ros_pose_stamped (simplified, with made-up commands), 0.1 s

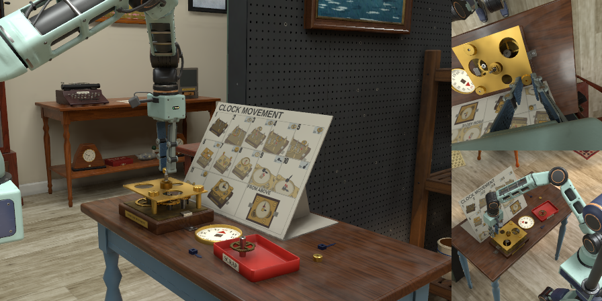R 526 257 120, 2 1 -100, -6 100 1, 24. Base. Camera -32 -847 395, 55 81 -19, 83 -56 1
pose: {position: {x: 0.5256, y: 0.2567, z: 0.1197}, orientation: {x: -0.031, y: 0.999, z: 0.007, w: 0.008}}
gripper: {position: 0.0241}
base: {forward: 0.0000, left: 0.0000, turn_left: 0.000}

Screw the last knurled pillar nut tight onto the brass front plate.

pose: {position: {x: 0.5256, y: 0.2567, z: 0.1177}, orientation: {x: -0.030, y: 0.999, z: 0.007, w: 0.008}}
gripper: {position: 0.0191}
base: {forward: -0.0001, left: 0.0000, turn_left: 0.000}
